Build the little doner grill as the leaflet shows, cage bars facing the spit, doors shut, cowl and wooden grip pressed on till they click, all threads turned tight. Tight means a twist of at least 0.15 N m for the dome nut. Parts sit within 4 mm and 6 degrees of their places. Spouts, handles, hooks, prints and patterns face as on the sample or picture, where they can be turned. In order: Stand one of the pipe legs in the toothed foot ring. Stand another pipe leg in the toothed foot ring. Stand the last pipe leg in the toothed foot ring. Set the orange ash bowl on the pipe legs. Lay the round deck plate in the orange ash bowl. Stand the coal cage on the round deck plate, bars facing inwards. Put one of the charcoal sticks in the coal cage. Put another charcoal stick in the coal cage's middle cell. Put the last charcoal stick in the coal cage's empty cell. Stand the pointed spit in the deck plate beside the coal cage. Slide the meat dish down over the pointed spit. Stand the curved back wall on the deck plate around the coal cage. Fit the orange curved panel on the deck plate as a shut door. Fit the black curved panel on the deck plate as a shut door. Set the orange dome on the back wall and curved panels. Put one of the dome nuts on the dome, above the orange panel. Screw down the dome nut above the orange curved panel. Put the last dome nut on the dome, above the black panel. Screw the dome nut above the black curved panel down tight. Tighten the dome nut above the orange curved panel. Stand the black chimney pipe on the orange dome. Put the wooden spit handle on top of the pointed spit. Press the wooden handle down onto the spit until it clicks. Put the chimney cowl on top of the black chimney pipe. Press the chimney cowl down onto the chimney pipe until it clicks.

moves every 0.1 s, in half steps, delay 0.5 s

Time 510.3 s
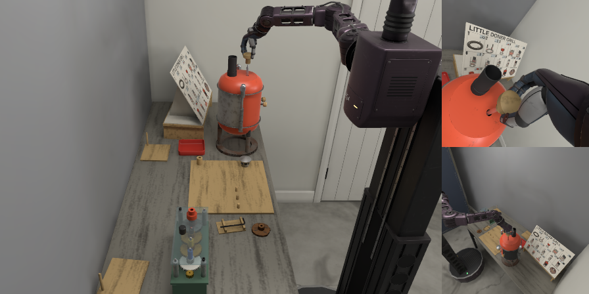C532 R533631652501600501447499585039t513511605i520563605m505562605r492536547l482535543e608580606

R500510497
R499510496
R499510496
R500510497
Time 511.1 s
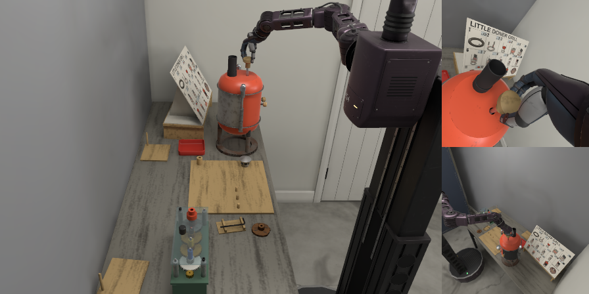C532 R533636652501600501447500585039t513511605i520563605m505562605r492536547l482535543e607580606

R500498497
hold
hold
hold
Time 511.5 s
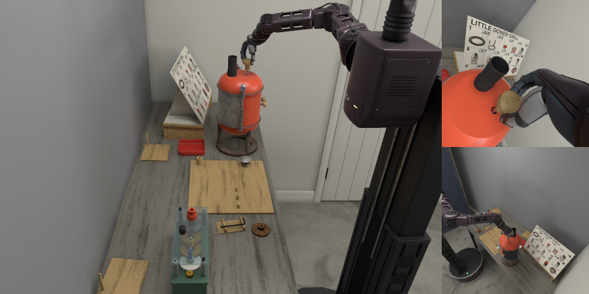C532 R533638652501600501447499585039t513511605i520563605m505562605r492536547l482535543e607580606

hold
hold
Rt500509499i499496499m500496499
Rt500501500i500499500m500499500
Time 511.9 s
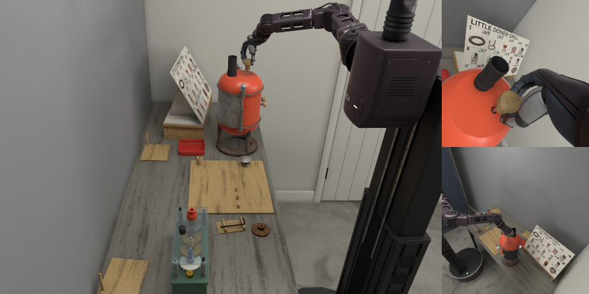C532 R533638652501600501447500585039t513511605i520563605m505562605r492536547l482535543e607580606

Rt500498500i500502500m500502500
Rt500496500i500504500m500504500
Rt500492500i500511500m500512500r500500501l500500501
Rt500491500i500512500m500513500r500499503l500499503
Rt500496500i500508500m500509500r500498506
Rr500500504l500499504
Rt499501500r500500502
R499498496r500500502l500500502
hold
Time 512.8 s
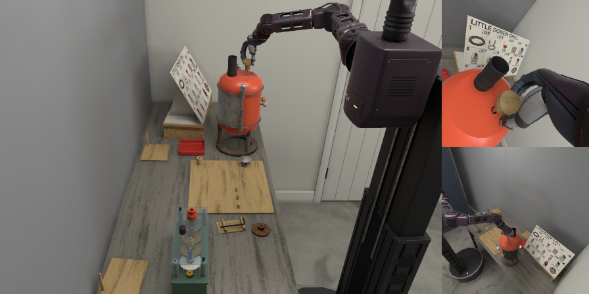C532 R533638652501600501447500585050t513506605i520569606m505568606r492536547l482535543e607580606

Rr500500502l500500501
hold
Rr500500501l501500501
hold
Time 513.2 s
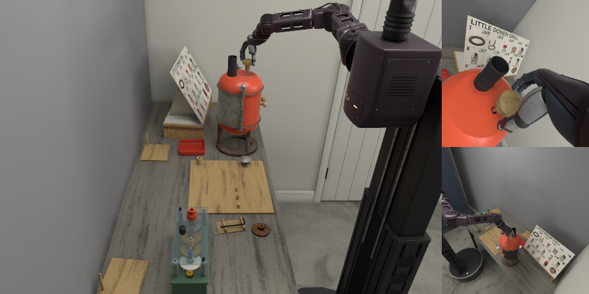C532 R533638652501600501447500585062t513502605i520577606m506577606r492535553l482533548e607580606

Rr500499501
Rl500499501
hold
hold
R499498496
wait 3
R499484496
R500472494499500501500
R508470483
R517478472
R524488462
R523496460
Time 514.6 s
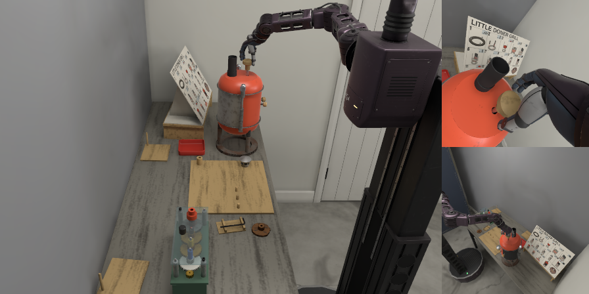C532 R533638652501600501447500585062t512502605i520577606m506577606r492534555l482532550e607580606

R514504469
R507510482
R503514492
R500514497
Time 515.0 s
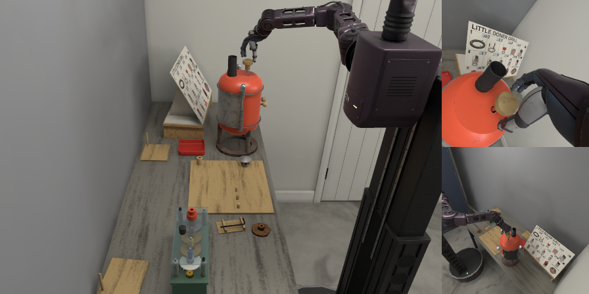C532 R534633649500600500447500585062t512502605i520577606m506577606r492534555l482532550e610579605

R500512497
R499514499
R499518499
R497520500m500499501
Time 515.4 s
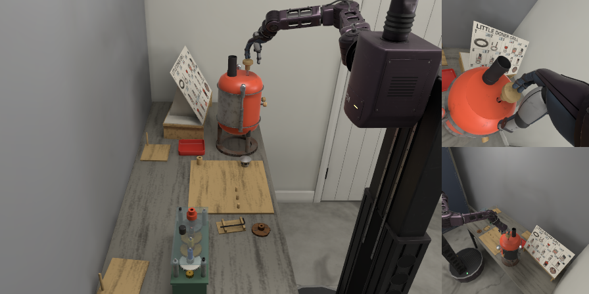C532 R538633643500600501447499585062t512502605i520577606m506577606r492534555l482532550e615577605

R499524499
R499526499i499498500
Rm500497502
hold
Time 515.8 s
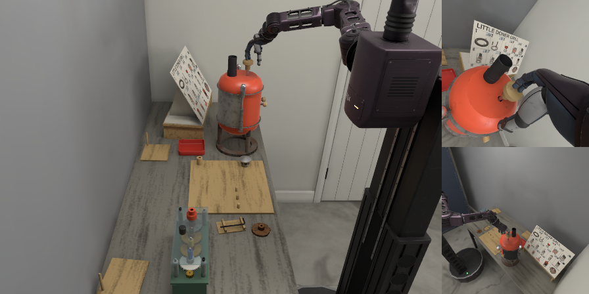C532 R538634643499600501447498585063t512502605i520577605m505577605r492534555l482532550e615577605

Ri500497500
Rm500497502
Rm500497502
R497518497t500497500i499501501m500501503
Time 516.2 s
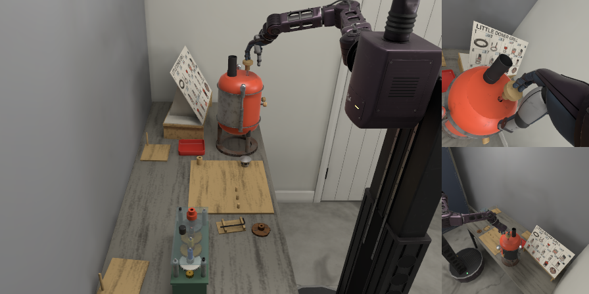C532 R538635643498600503447496585064t512502605i520578605m505579604r492534555l482532550e615577605

R497510497
R497500497i500502501m500501503
R499492499i500501500m500500502
R499478496
R497460492
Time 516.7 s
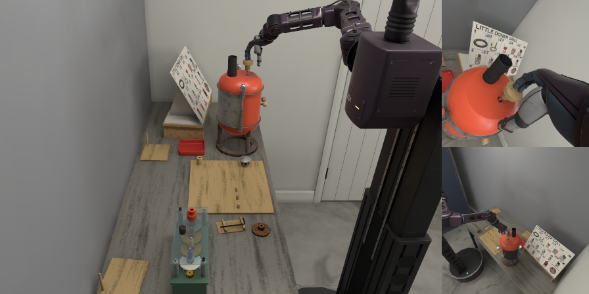C532 R538635643498600503447496585063t512502605i520577605m505577604r492534555l482532550e615577605

R490462476497500497500m500500499
R479484453499498496500
R466514432499498496500m500500499
R459538419499498496500
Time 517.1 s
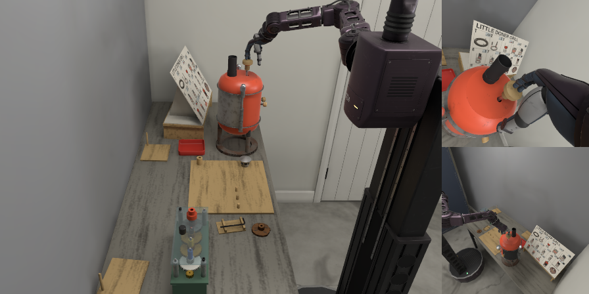C532 R538634643500600501447499585068t512499605i519579606m505579607r492534555l482532550e615577605

R459554414
R462564411
R466572412499500499500
R467578417
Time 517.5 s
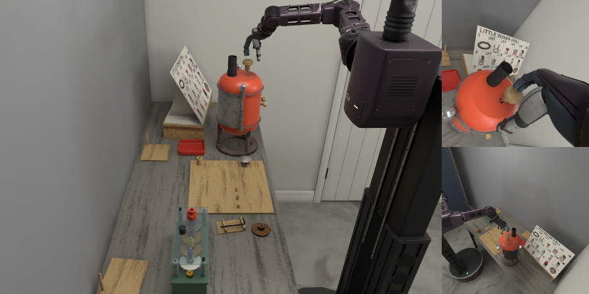C532 R535628637502600500446501584068t512499605i519579606m505579606r492534555l482532550e614576605

R472582424
R476588431
R483594438
R489598443
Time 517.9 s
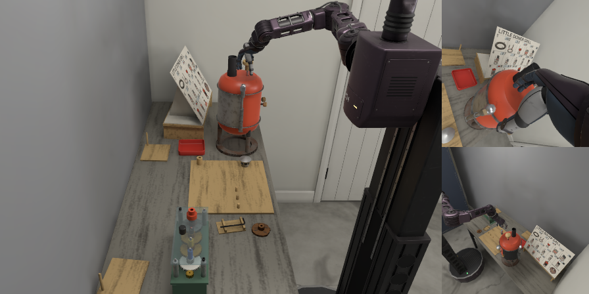C532 R527640621503600499446502584068t512499605i519579606m505579606r492534555l482532550e607579606

R494602452
R498606459
R504608470e452548480
R510610482501500501500
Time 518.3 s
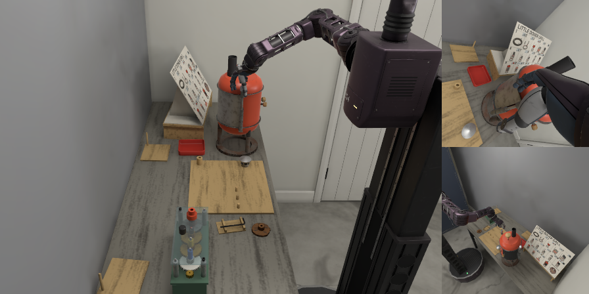C532 R522657606504600499446503584068t512499605i519579606m505579606r492534555l482532550e595585606

R517610494
R527608504500502503500
R533606515500502503500
R535602524
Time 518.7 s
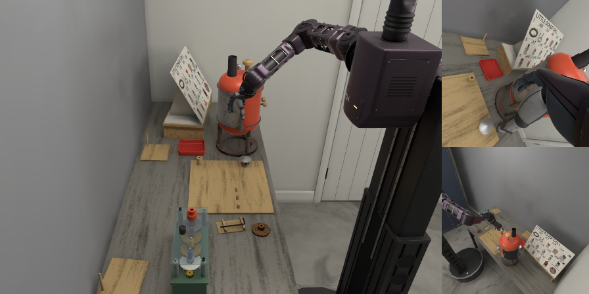C532 R521678597504600499446503584068t512499605i519579606m505579606r492534555l482532550e584595603

R537598528501500501500
R535586530503502503500e493552473
R530570527
R518550518501500504500
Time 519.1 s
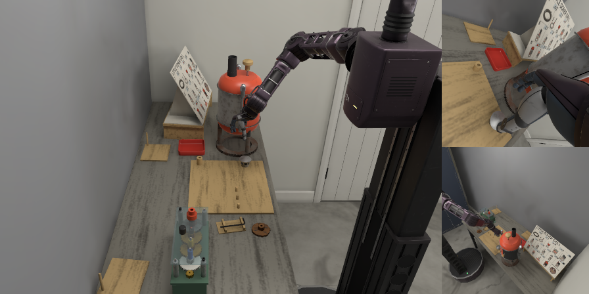C532 R525701597503600499447502585068t512499605i519579606m505579606r492534555l482532550e577605598

R511530511
hold
hold
R500498497
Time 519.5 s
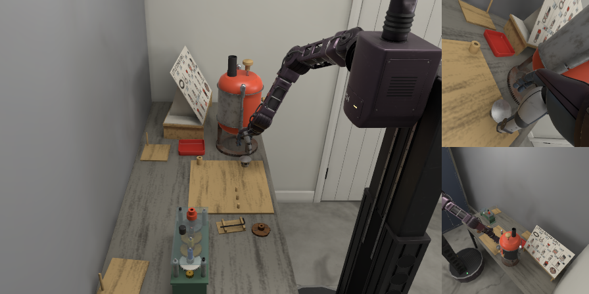C532 R532720603501600500447501585068t512499605i519579606m505579606r492534555l482532550e576617593

hold
R500500497
R501510501500502500500
R503520503
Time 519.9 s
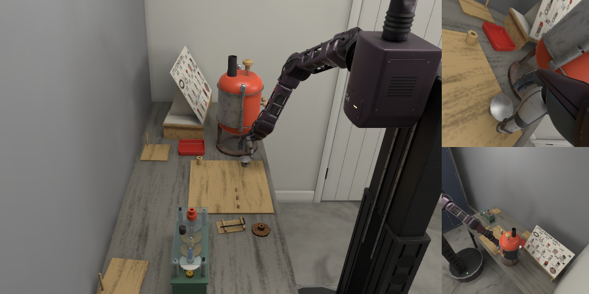C532 R533726605500600500447500585068t512499605i519579606m505579606r492534555l482532550e576622590

R503528503
R501532499
R501528499
R501522499
R500512497
R500504497
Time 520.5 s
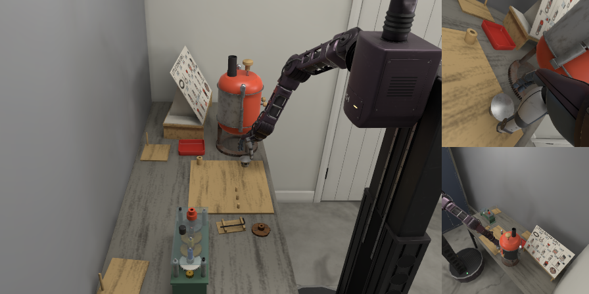C532 R534728605500600500448500585068t512499605i519579606m505579606r492534555l482532550e576624589

hold
hold
hold
hold
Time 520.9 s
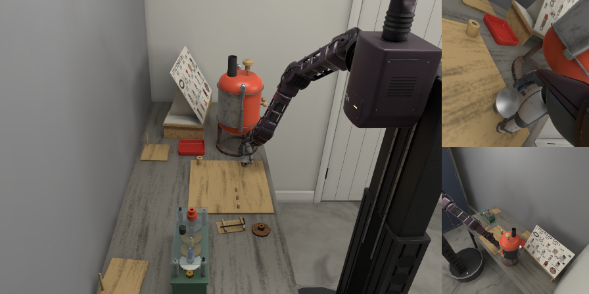C532 R534734606500600500448500585068t512499605i519579606m505579606r492534555l482532550e575629585

R500498500
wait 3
Rt500503500i501497500m500496500
hold
Rt500503500i500497500m500496500
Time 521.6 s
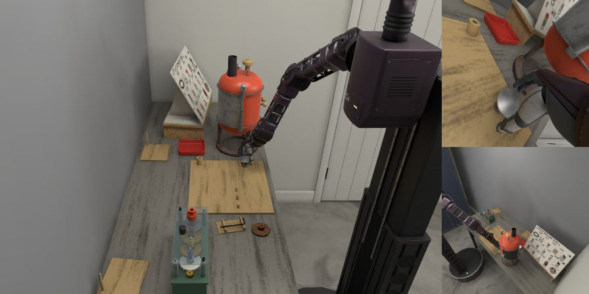C532 R534734606500600500448500585068t512499605i519579606m505579606r492534555l482532550e575630584

Rt500503500i500497500m500495500
Rt500503500i500497500
Rt500503500i500497500m500495500
Rt500503500i500497500m500495500
Rt500503500i500496500m500494500
Rt500503500m500494500
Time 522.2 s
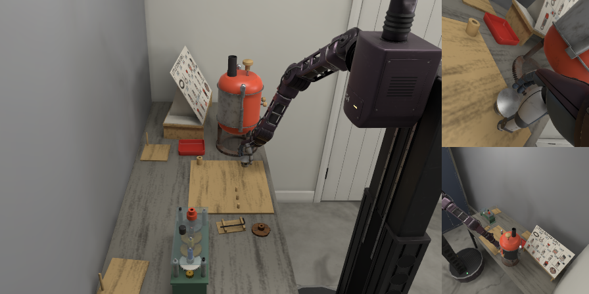C532 R534734606500600500448500585062t513502605i520576606m505575606r492534555l482532550e575630585

Rt500498500i500496500m500499500
Ri500496500m500500499
Ri500496500
Rt500499500i500495500
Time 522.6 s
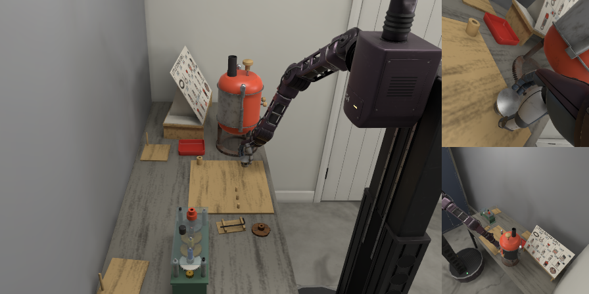C532 R534734606500600500448500585053t513505605i520573606m505569606r492534555l482532550e575630585

Rt500503500i500498500m500498500
Rt501512500i499495499m500494499r500500498l500501499
Rt501520499i499492499m500491498l501500498
Rt501520498i499491498m500491497r500500497l501500498
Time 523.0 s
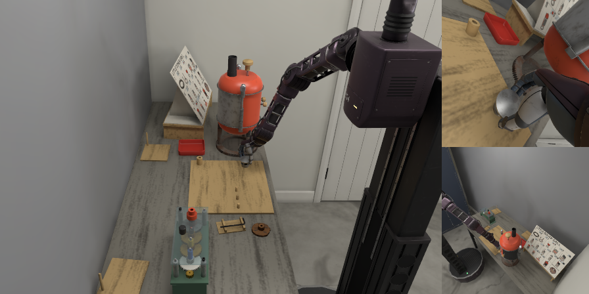C532 R534734606500600500448500585051t513504605i520568606m505567606r492534555l482532550e575630585

Rt501520498i499489498m500490498l501500498
Rr500500498l501500498
Rr500500498l500500498
Rr500500498l500500498
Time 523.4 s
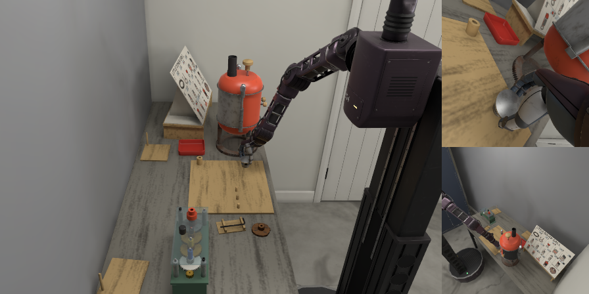C532 R534734606500600500448500585048t513505605i520566606m505565605r492534554l482533549e575630585

hold
R500488500r500500498l500500498
R501478499
R500474497
R500476497r500501499l500501499
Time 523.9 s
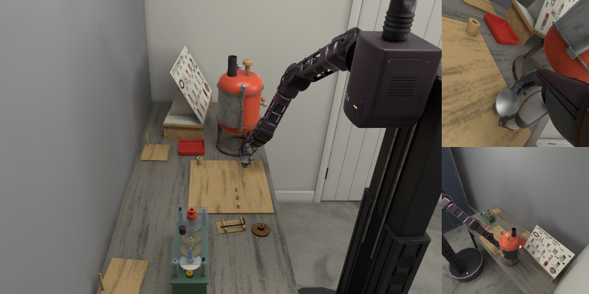C532 R534734606500600500448500585047t513506605i520566605m505564605r492533551l482533546e575630584

R500484497
R501492499
hold
Rt500520498r499501499l500501499
hold
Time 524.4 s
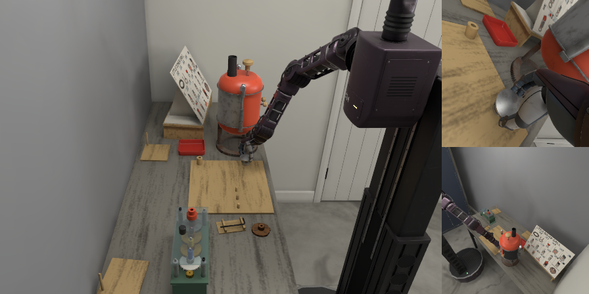C532 R534731606500600500448500585047t513506605i520566605m505564605r492533549l482533544e576627587

R500490497501498499500
R499472496501496499500
R496446490500490500500e506452531
R490422484500482500500e510434541
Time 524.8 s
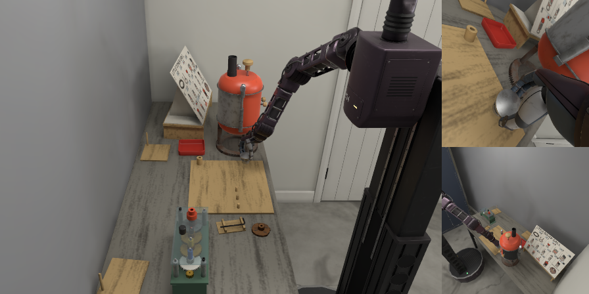C532 R534729606500600500448500585047t513506605i520566605m505564605r492534548l482534543e576625588

R486406477500476500500e518424544
R484396473500470500500e528422542
R483390472500468500500e535420538
R483390472500468500500
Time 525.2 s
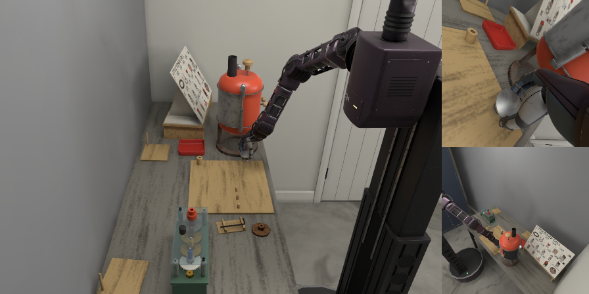C532 R534726605500600500446500584047t512506605i520566605m505564605r491535547l482535543e576623590

R482390470500466500500
R482390470500466500500
R482392470500466500500
R482392470500466500500
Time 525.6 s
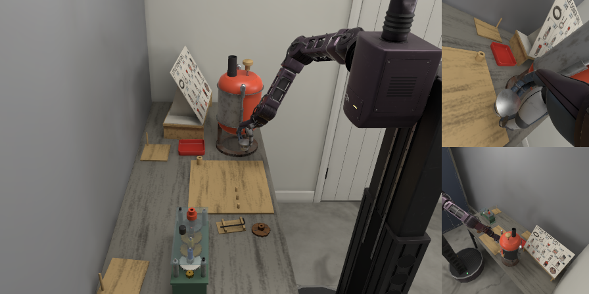C532 R531707601500600501432500573047t512506605i520566605m505564605r491535547l482535543e580609598

R480392469500466500500
R480392469500466500500
R482392470500466500500
R482392470500466500500
